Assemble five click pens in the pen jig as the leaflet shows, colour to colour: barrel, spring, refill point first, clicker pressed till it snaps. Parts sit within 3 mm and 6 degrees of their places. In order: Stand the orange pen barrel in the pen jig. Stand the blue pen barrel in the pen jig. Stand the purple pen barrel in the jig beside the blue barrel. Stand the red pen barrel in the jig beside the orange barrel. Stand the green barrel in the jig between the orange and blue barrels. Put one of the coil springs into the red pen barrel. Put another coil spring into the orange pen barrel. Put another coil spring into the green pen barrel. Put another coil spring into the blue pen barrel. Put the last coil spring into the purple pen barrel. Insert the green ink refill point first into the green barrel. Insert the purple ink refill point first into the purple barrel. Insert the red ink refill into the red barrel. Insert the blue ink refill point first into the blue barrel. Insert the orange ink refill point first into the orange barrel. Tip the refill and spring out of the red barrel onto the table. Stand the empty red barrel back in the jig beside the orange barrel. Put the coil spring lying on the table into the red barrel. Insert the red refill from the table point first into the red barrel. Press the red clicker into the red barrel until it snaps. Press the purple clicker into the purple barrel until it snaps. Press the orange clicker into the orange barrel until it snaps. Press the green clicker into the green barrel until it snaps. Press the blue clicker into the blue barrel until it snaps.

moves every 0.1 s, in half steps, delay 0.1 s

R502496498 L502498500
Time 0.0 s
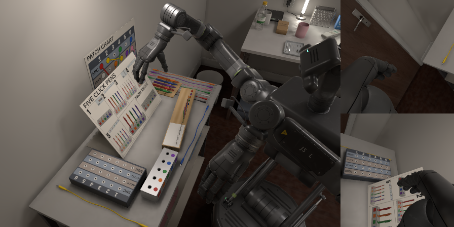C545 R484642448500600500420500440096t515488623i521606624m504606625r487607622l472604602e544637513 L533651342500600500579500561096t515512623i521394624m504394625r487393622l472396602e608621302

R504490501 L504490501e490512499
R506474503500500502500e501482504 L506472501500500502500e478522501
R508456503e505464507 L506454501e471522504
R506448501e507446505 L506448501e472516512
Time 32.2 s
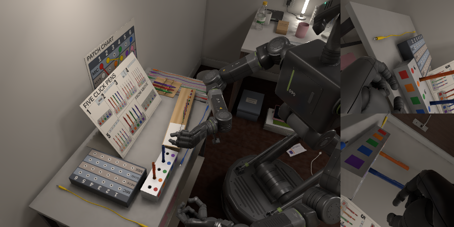C545 R503698417403511520479493402005t515533625i515561625m506545573r490540566l478539560e557696509 L514714359463502593587464535004t517467607i518439608m506457575r490460566l479461560e628701349

R507492628485500466500
R507492626485498464500m500499501
R507492624485498464500
R505492624485498466500
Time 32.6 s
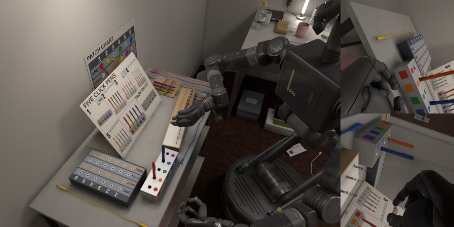C545 R505698442408536516478488403005t515533625i515561625m506544574r490540566l478539560e560690535 L514714359463502593587464535004t517467607i518439608m506457575r490460566l479461560e628701349

R505492626485498466500
R505492626487498464500
R505494624487498464500
R502494621485498466500
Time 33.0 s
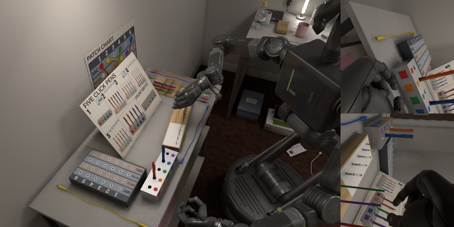C545 R506697466419558510477484404005t515533625i515561625m506543574r490540566l478539560e570674560 L514714359463502593587464535004t517467607i518439608m506457575r490460566l479461560e627701349

R494498616485498466500
R487502607486498468500
R481506594488500472500
R479508580489500476500
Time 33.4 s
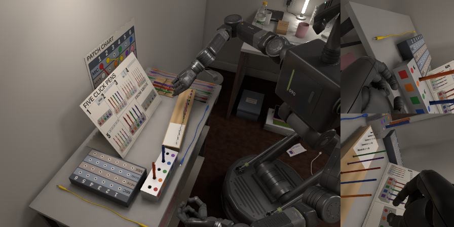C545 R505698491436577501474480406005t515533625i515561625m506543574r490540566l478539560e584654576 L514714359463502593587464535004t517467607i518439608m506457575r490460566l479461560e627701349

R478510570491500477500
R477510565491498479500
R475512567491498479500
R472512571491498479500
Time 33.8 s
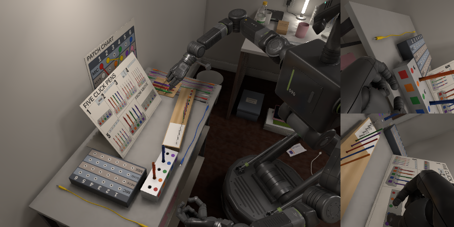C545 R501701506448585496471477407005t515533625i515561625m506543574r490540566l478539560e589648578 L514714359463502593587464535004t517467607i518439608m506457575r490460566l479461560e627701349

R470514575489498476500
R462516588488498472500
R456520599486496468500
R453520605484496468500
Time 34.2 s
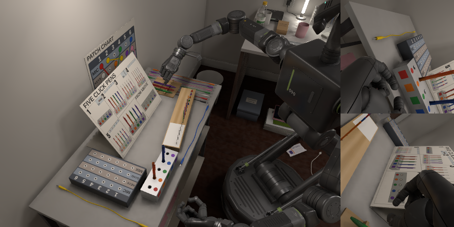C545 R494705522464593488467476409005t515533625i515561625m506543574r490540566l478539560e588649578 L514714359463502593586464535004t517467607i518439608m506457575r490460566l479461560e627701349

R456520599486498470500
R462520588490500472500e434544453
R468520574491500477500
R477522549494498483500
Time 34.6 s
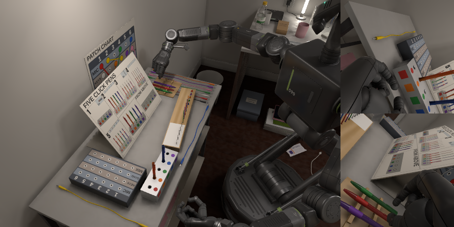C545 R486710541484596478464473411005t515533625i515561625m506543574r490540566l478539560e577659571 L514714359463503593586464535004t517467607i518439608m506457575r490460566l479461560e627701349

R489528523497500490500
R497520506
hold
R502500500
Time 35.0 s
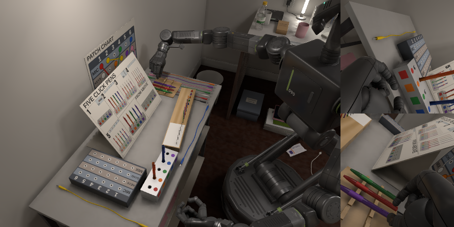C545 R484714545490596475463473411005t515533625i515561625m506543574r490540566l478539560e569664563 L514714359463502593586464535004t517467607i518439608m506457575r490460566l479461560e628701349

hold
hold
hold
hold
R505496497
